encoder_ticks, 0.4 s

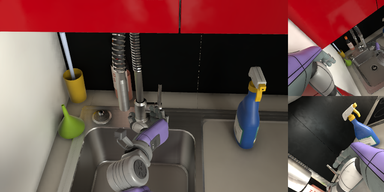R joints 43 23 -17 106 -11 -58 122, 647 -217 198, 87 43 -25, 43 -90 -7, 41, tips 15 19 124, 21 75 126, 3 75 125, -13 75 122. L joints 166 21 -72 88 111 -115 75, 290 20 589, 0 0 -100, -100 0 0, 96, tips 15 12 123, 21 -106 124, 4 -106 125, -13 -107 122. Torso joints 491. Camera 10 -316 884, 71 10 -69, 9 -99 -5
2536,2305,1855,3256,1919,1386,3432,41,15,19,124,21,75,126,3,75,125,-13,75,122,3937,2281,1232,3047,3310,738,2905,96,15,12,123,21,-106,124,4,-106,125,-13,-107,122,491

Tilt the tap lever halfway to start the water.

2658,2348,1833,2975,2130,1573,3354,41,15,19,124,21,74,125,3,75,125,-13,75,122,3936,2282,1232,3047,3310,738,2905,96,15,12,123,21,-106,124,4,-106,125,-13,-107,122,492
